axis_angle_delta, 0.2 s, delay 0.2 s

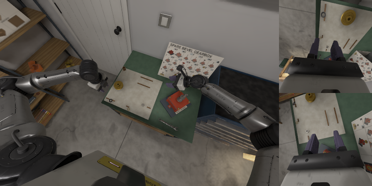R 573 -53 1073, 8 74 -67, 99 -11 1, 45. L 360 330 1098, 0 0 -100, 100 -4 0, 36. Base. Head 22 68. Camera 212 22 1628, 35 14 -93, 38 -92 0

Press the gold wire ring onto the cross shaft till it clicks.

right position: 0.0 0.0 0.0; rotation: -0.35 -0.71 -0.62 0.1
left position: 0.0 0.0 0.0
base: 0.0 0.0 12.9
